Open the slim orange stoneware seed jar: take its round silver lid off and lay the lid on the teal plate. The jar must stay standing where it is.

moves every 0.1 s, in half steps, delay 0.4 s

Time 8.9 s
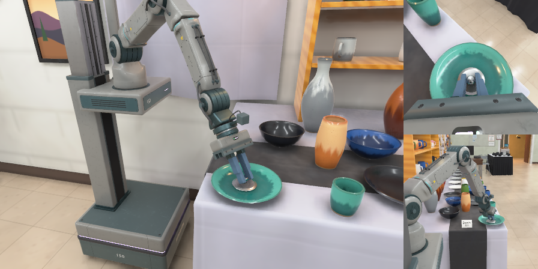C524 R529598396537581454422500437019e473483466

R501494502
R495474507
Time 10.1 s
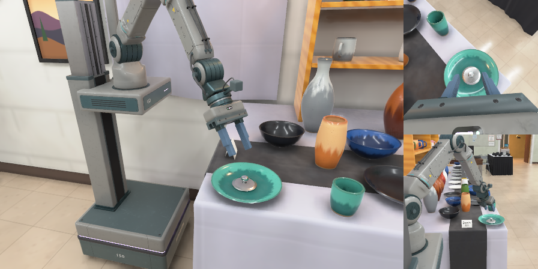C524 R525577401537581454422500437050e467466475

hold
hold
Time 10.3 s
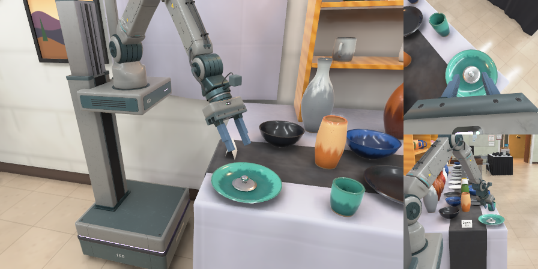C524 R525576402537581454422500437050e466464476

hold
hold
R500500500500502500500
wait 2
R500500500
hold
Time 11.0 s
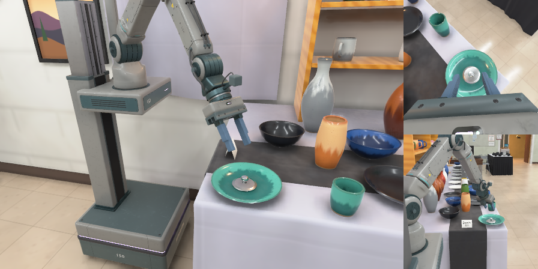C524 R525576402537581454422500437050e466464476

hold
hold
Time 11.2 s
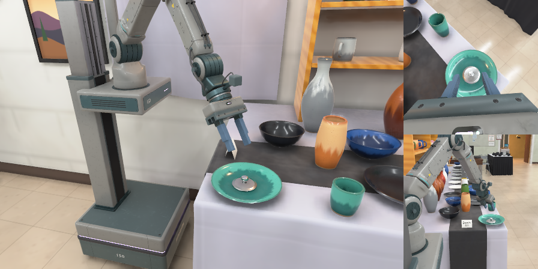C524 R525576402536581454422500438050e467465476

hold
hold
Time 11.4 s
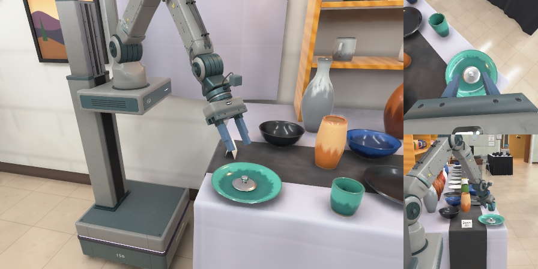C524 R525576402536581454422500438050e467465476

hold
hold
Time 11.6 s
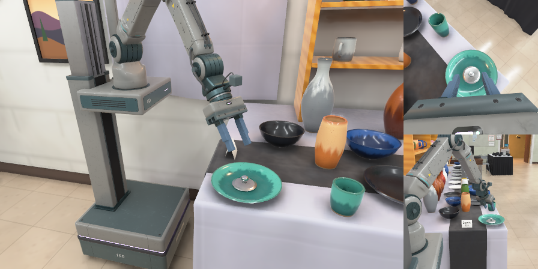C524 R525576402536581454422500438050e467465476

done
